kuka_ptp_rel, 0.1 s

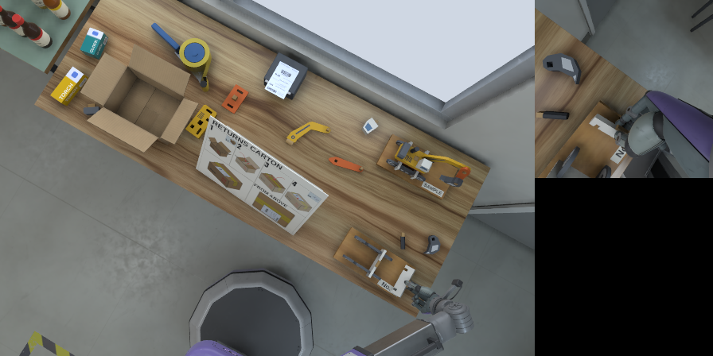R joints 41 77 171 11 -85 55, 553 -340 57, 10 76 -64, -9 -64 -77, 5, tips 15 39 121, 24 58 122, 6 60 122, -8 28 69, -17 31 60. Torso joints 694. Base. Camera 533 188 1416, 10 4 -99, 44 -90 1

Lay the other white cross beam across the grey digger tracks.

PTP_REL {A1 -0.23, A2 0.83, A3 -3.3, A4 -0.61, A5 -0.44, A6 0.69}
GRIP(0.0)
